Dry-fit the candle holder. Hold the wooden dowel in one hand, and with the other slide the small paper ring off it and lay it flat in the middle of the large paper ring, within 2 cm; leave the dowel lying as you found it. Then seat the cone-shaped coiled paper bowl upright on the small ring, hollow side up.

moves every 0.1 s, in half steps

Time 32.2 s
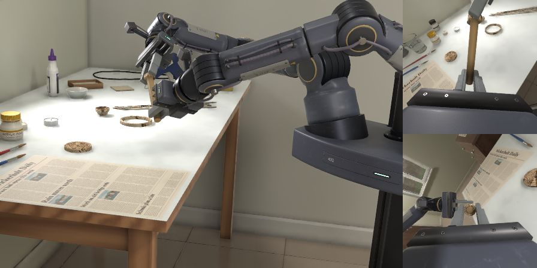C516 R468568608490545412445572543027e539562699 L474588589447557563584527546015e578526541

R494488517507528474500
R494488517509528471500
R494488517509530471500
R495486517509530471500
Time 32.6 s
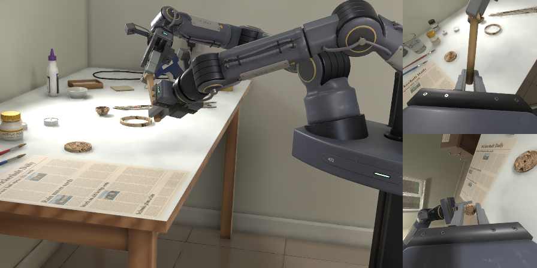C516 R468568608485552416466577554027e541552700 L474588589447557563585527546015e578526541

R495486517506526476500
R495486517500510494500
R495486517495492515500
R495484517491482527500
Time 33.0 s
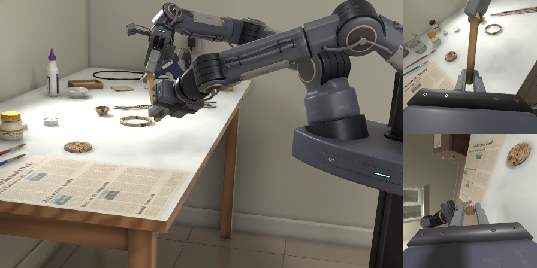C516 R468568609484556418477578558027e541549700 L474587589446557562584528546015e578525541

R495484517490478531500
R495482517491478533500
R495482517492480531500
R495484517496496512500
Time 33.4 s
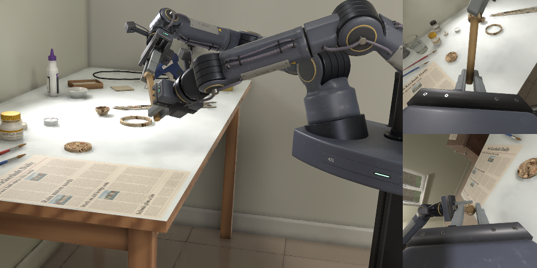C516 R468568609488548413453574548027e540558700 L474587589446557562584529547015e578525541

R495486517501512491500
R495486517502516489500
hold
R494486517500506500500
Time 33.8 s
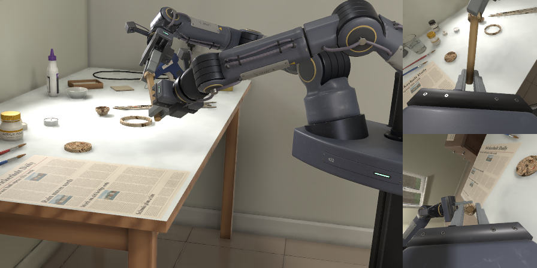C516 R468568609486550414459576551027e541556700 L474587589447557563584527546015e578526541

hold
R495484517500506500500
R495486517503514490500
R494486517505522479500
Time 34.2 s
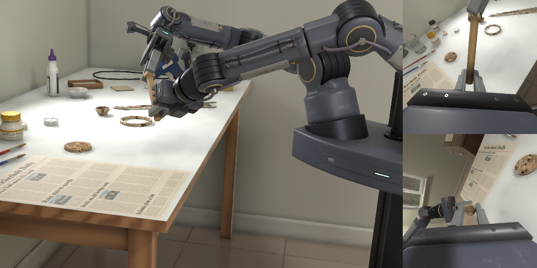C516 R468568610486551415461576552027e541554700 L474587589447557563584528546015e578526541

R494486517507528474500
R494486517506526476500
R495486517500510496500
R495486517495494515500
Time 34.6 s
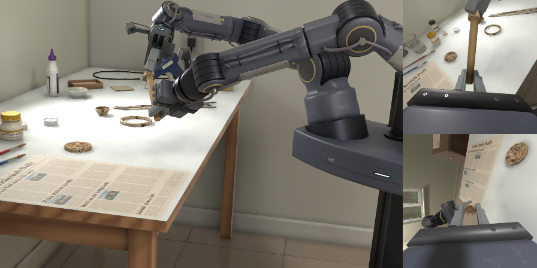C516 R468567610484557420482578559027e542547700 L474587589447557563585527546015e578526541

R495484517493482528500
R495484515491478533500
R497484514491478533500
R497484514489478534500
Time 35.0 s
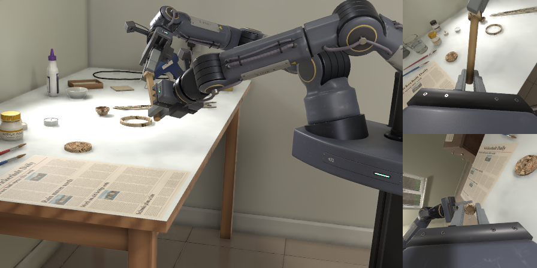C516 R468567610486551415461576552027e540557700 L474587589446557562584529547015e578525541

R497484514489478534500
R497484514491480529500
R497486516497496510500
R497486516502514489500
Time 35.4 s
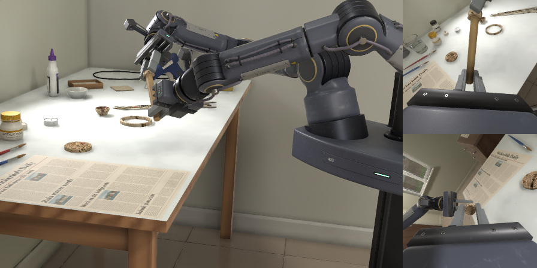C516 R468567610491544411441570541027e539563699 L474587589446557562584528547015e578525541

R495486517506526476500
R494486517507526474500
R493488515505520483500
R495488515
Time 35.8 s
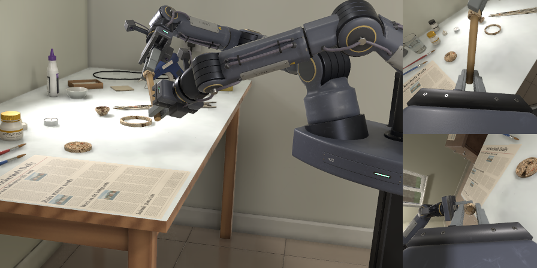C516 R468567610487550414458576550027e540556700 L474587589447557563585527546015e578526541

hold
hold
R495486515503514490500
R495486515507522478500
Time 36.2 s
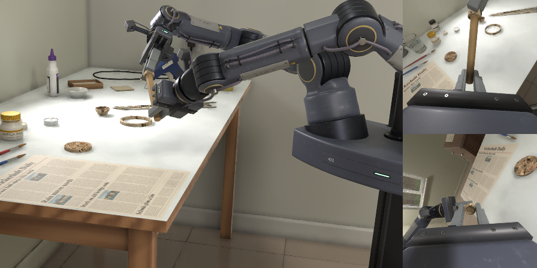C516 R468567610485551415463577553027e541554701 L474588589447557563584527546015e578526541

R495486517507528472500
R497490514505524475500
R503498503502506495500
R502498499497488516500
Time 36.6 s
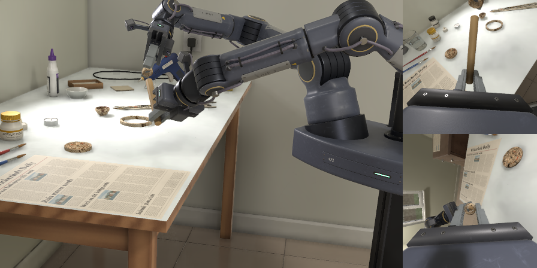C516 R467565613482557420482578560027e543546701 L475589586447559561584528546015e578526541

R504496499493478526500
R502496499491476529500
R504496499491476529500
R504496500493478526500
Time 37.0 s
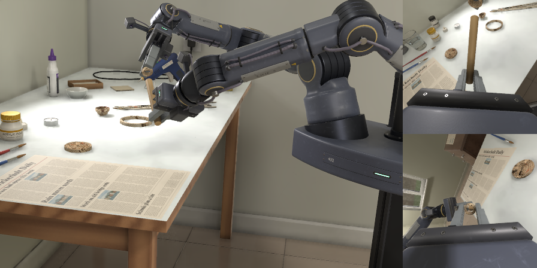C516 R467565612485549414457575550027e541557701 L475590586447559561584528546015e578526541

R503496501498496507500
R503498501503512486500
R504498500505512485500
hold
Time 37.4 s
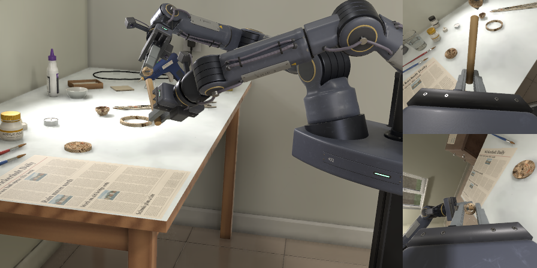C516 R467565613485550415460576551027e541555701 L475589586447559561584528546015e578526541

hold
R499502509503500501507
R497510520507500502500
R496522540516502503500
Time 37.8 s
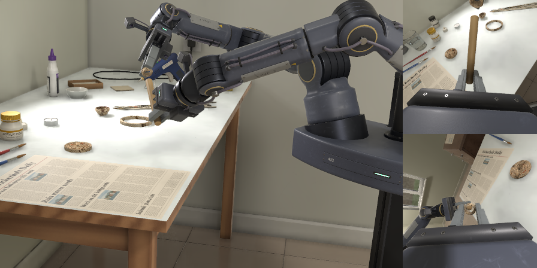C516 R466566615484552416460574553027e542555701 L475590586447559561584528546015e578526541

R491532557524502506500
R487542575531500508500
R485548585533500509500
R485552591536502510500
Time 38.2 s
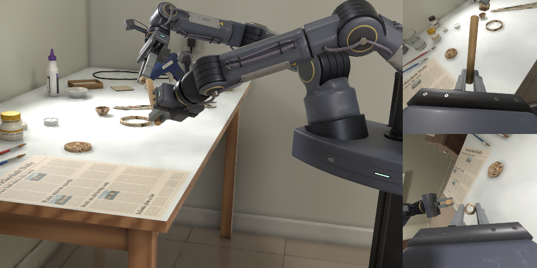C516 R463575629481567428457560567027e545551702 L475590586447559561584528546015e578526541

R485552593538502509500
R484550594538500509500
R482550596538500511500
R482552596538502511500
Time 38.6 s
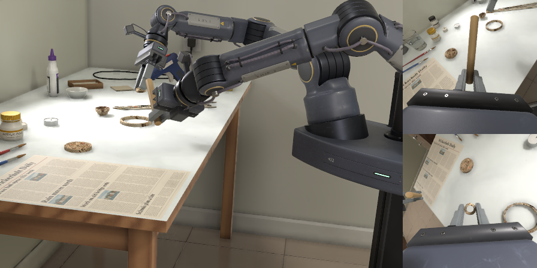C516 R459586649475582448453537580027e548547704 L475590586447559561584528546015e578526541

R484550595538502511500
R483552592536502510500
R484558589535502508500
R487570575529502509500
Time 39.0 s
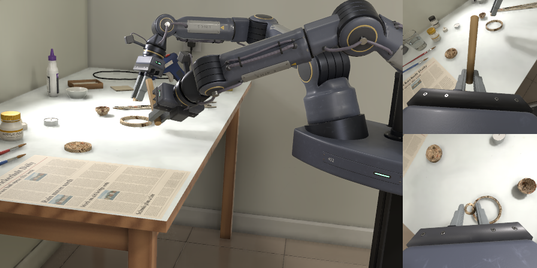C516 R455598669469590471453511587027e550545704 L475590586447559561584528546015e578526541

R491578557522500507500
R497572531514500503500
R498554511
R501536502
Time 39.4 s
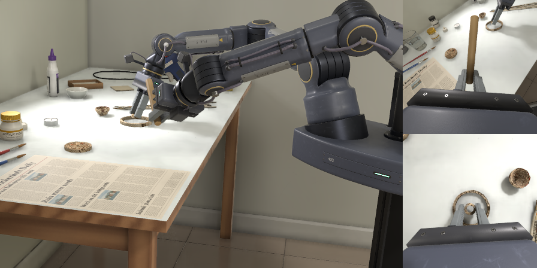C516 R453613677466592481453500588027e550550705 L475590587447559561584528546015e578526541

R503522501501500502517
hold
hold
hold
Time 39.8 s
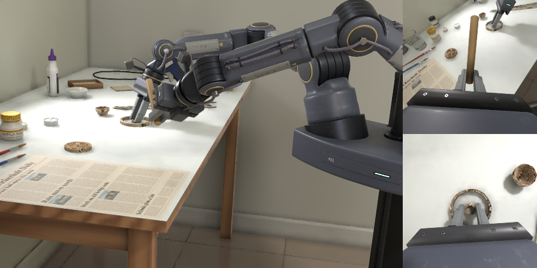C516 R454616677465592482453500588027e550551705 L475589586447559561584528546015e578526541

hold
hold
hold
hold
R502486499 L503498497496502501500
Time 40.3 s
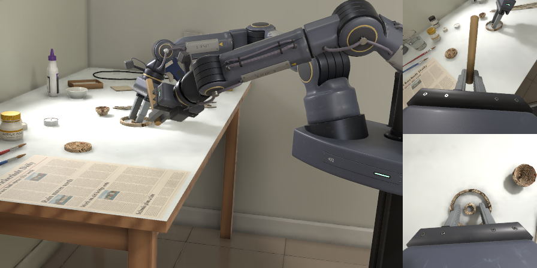C516 R454616677465592482453500588044e550551705 L475590586447559561584528546015e578526541

R504472499 L502498495493504503500
R505450492498498501500 L503498490487506505500
R509436479498494501500 L502500489481510507500
R517432449496486501500 L503500484476514509500
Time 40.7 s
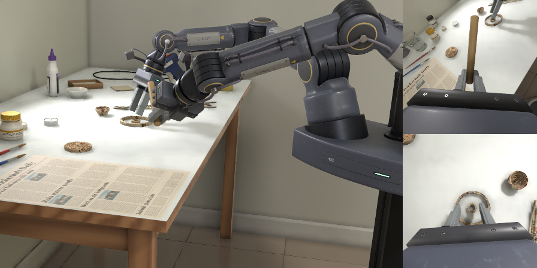C516 R454607675465592480451500587044e551546705 L475590585448563558585534540015e578525542

R526436420494478500500e499482496 L504502482471516509500
R532448403494474500500 L503500480469516509500
R534456396493472503500 L502500478468516512500
R536460395493470503500 L502500478468516512500
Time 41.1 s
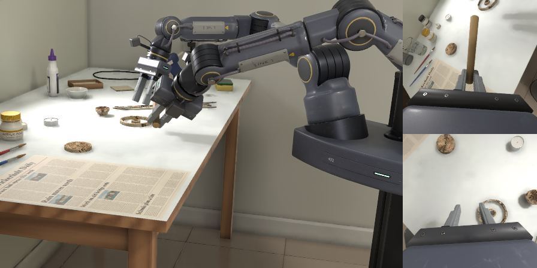C516 R459597659468591472439503579044e551542704 L475590581450570551586545523015e579523545

R535458393493470503500 L502500478467516510500
R536460395492470501500 L501500478469516509500
R536460395492470501500 L501500478470516511500
R536460395492470501500 L502500476470516511500
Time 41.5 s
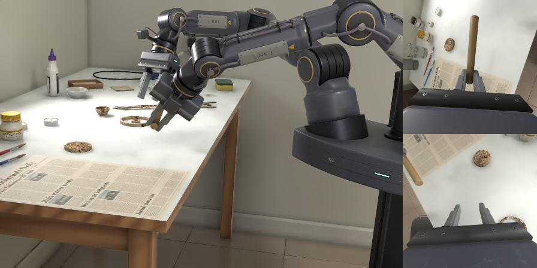C516 R467588634475588460421506562044e546540701 L474591576449577539583556498015e579521548

R537458392493470503500e460504479 L502500478470516511500
R536460397493472503500 L502500482473514508500
R536460395492470501500 L501500485477512506500
R536462397492470501500 L502498489483508506500
